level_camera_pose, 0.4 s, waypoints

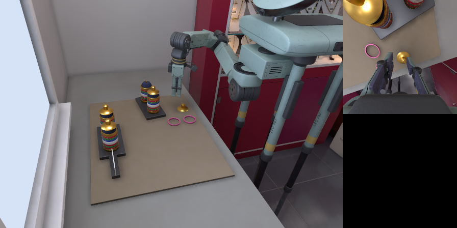R 49 571 1036, -1 100 0, 13 0 99, 34. Base. Camera 691, 2 56 83, 100 -4 0
R512643509499600500513500599034 B500500500

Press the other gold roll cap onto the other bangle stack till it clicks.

R521654512500600500513500599034
